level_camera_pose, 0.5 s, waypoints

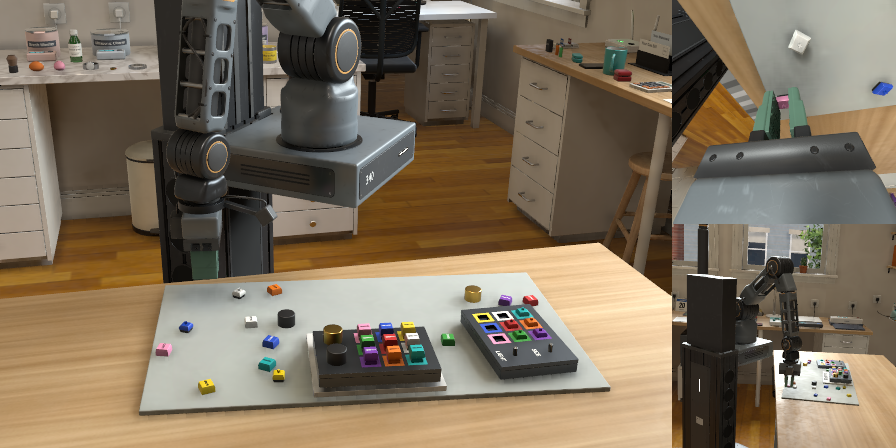R -199 543 1127, 0 100 0, 8 0 -100, 14. Base. Camera 1392, 0 38 92, 100 -1 0
R450636532500600500508500400014 B500500500

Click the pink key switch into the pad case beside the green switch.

R478626520500600500511500401000
